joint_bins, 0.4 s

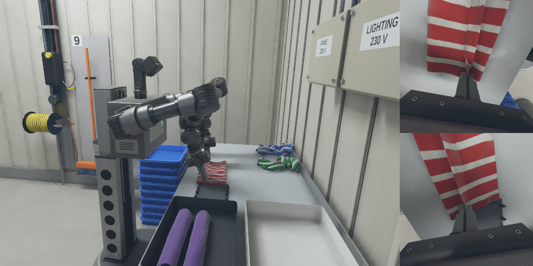R joints 111 4 -117 138 -70 -19 128, 405 -101 35, 34 1 -94, 94 3 34, 3. L joints 112 17 -119 139 -64 -10 119, 389 161 35, 17 1 -99, -99 -3 -17, 2. Torso joints 625. Base. Camera 580 -1249 558, -17 95 -25, 98 17 1

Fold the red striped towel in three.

125 132 129 125 131 133 120 12 123 130 127 126 129 127 124 10 128 128 128 128
